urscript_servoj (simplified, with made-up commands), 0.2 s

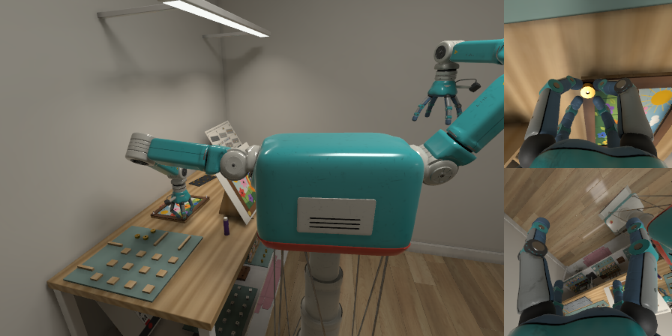R joints 18 146 1 107 -31 93 105, 279 -395 465, 0 0 -100, 0 100 0, 126, tips 0 -73 123, 72 0 123, 0 72 123, -72 0 123. L joints -14 100 -21 102 -85 54 126, 265 601 37, -1 0 -100, -51 86 0, 27, tips 0 20 122, 20 0 123, 0 -20 123, -20 0 123. Torso joints 521. Base. Camera -747 111 654, 93 15 -35, 14 -99 -4
right: servoj([0.3082, 2.5506, 0.0189, 1.8616, -0.5435, 1.6205, 1.8376])
right: rq_move(0)
right: set_thumb([0.000, -0.073, 0.123])
right: set_index([0.072, 0.000, 0.123])
right: set_middle([0.000, 0.072, 0.123])
right: set_ring([-0.072, 0.000, 0.123])
left: servoj([-0.2448, 1.7519, -0.3717, 1.7731, -1.4890, 0.9413, 2.1947])
left: rq_move(201)
left: set_thumb([0.000, 0.020, 0.122])
left: set_index([0.020, 0.000, 0.123])
left: set_middle([0.000, -0.020, 0.123])
left: set_ring([-0.020, 0.000, 0.123])
set_torso([0.521])
set_base([0.000, 0.000, 0.0000])

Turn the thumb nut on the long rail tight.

left: servoj([-0.2431, 1.7630, -0.3853, 1.7820, -1.4901, 0.9250, 2.7003])
set_base([0.000, 0.000, 0.0002])
